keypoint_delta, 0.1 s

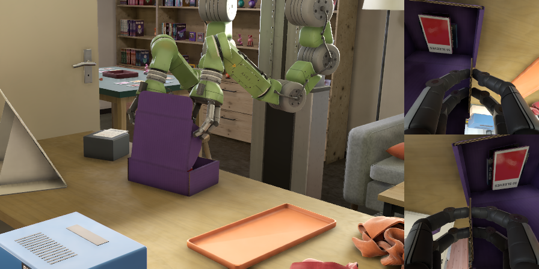R -171 368 1558, -23 93 -30, 75 -3 -66, 0, tips 19 -8 129, 18 6 129, -18 7 130, -18 -7 130. L -5 352 1445, -21 92 -31, 86 3 -51, 0, tips 18 5 146, 18 -8 145, -18 -9 146, -18 4 145. Base. Camera 1283, 1 24 97, 100 -2 0

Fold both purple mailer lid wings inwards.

R516510511483491490480489486t500506496i500488492m500486490r500514490 L505512521497491479495490475t500483491i500521488m500523488r500480489 B500500500
